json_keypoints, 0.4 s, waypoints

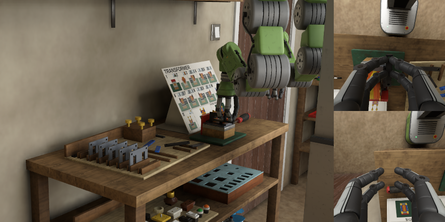R 333 -497 135, 0 0 -100, 0 100 0, 22, tips 18 -19 146, 18 19 147, -18 19 147, -18 -19 146. L 350 -97 101, -3 0 -100, -4 100 1, 1, tips 18 6 145, 18 -10 145, -18 -10 145, -18 9 145. Base. Camera -526 1487 536, 58 -78 -22, -80 -60 2
{"right": {"points": [332.9, -497.6, 255.4, 333.3, -518.3, 135.3, 333.1, -476.3, 135.4], "thumb": [18.5, -18.8, 146.3], "index": [18.4, 19.2, 146.9], "middle": [-18.4, 19.0, 146.8], "ring": [-18.4, -19.4, 146.3]}, "left": {"points": [353.9, -97.0, 221.0, 349.7, -86.2, 101.1, 350.4, -106.9, 101.0], "thumb": [18.4, 6.3, 145.2], "index": [18.4, -10.3, 145.4], "middle": [-18.4, -10.5, 145.4], "ring": [-18.4, 9.2, 145.0]}, "base": [0.0, 0.0, 0.000]}

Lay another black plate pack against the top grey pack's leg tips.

{"right": {"points": [333.3, -497.7, 255.6, 333.3, -517.9, 135.4, 333.0, -475.9, 135.7], "thumb": [18.5, -18.5, 146.4], "index": [18.4, 18.9, 146.8], "middle": [-18.4, 18.9, 146.8], "ring": [-18.4, -19.4, 146.1]}, "left": {"points": [354.2, -100.3, 216.1, 349.7, -88.5, 96.3, 350.1, -108.5, 96.0], "thumb": [18.4, -12.1, 134.7], "index": [18.4, 16.2, 129.9], "middle": [-18.4, 16.0, 130.0], "ring": [-18.4, -16.3, 129.5]}, "base": [0.0, -0.8, 0.000]}
